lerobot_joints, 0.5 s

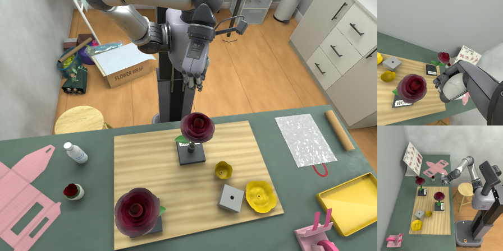R joints 156 31 67 100 108 90 -81, 442 -51 1330, 12 17 -98, 81 -58 0, 0, tips 17 37 68, 14 40 105, 5 37 63, -9 33 56. Torso joints 838. Base. Camera 761 -179 1713, -47 18 -86, 18 98 10
{"j1.pos": 156.1, "j2.pos": 30.6, "j3.pos": 67.3, "j4.pos": 100.4, "j5.pos": 107.8, "j6.pos": 90.4, "j7.pos": -81.4, "grip.pos": 0, "thumb_x.pos": 17.4, "thumb_y.pos": 36.9, "thumb_z.pos": 67.5, "index_x.pos": 14.5, "index_y.pos": 40.0, "index_z.pos": 104.6, "middle_x.pos": 5.0, "middle_y.pos": 36.6, "middle_z.pos": 62.5, "ring_x.pos": -8.8, "ring_y.pos": 33.3, "ring_z.pos": 55.7, "t1.pos": 837.9, "forward.pos": 0.0, "left.pos": 0.0, "turn_left.pos": 0.0}

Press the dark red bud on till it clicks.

{"j1.pos": 156.1, "j2.pos": 30.5, "j3.pos": 67.3, "j4.pos": 100.4, "j5.pos": 107.8, "j6.pos": 90.4, "j7.pos": -81.3, "grip.pos": 94, "thumb_x.pos": 13.1, "thumb_y.pos": -7.4, "thumb_z.pos": 104.2, "index_x.pos": 16.4, "index_y.pos": 87.0, "index_z.pos": 104.6, "middle_x.pos": 3.4, "middle_y.pos": 83.0, "middle_z.pos": 105.7, "ring_x.pos": -10.8, "ring_y.pos": 76.4, "ring_z.pos": 103.4, "t1.pos": 837.9, "forward.pos": 0.0, "left.pos": 0.0, "turn_left.pos": 0.0}
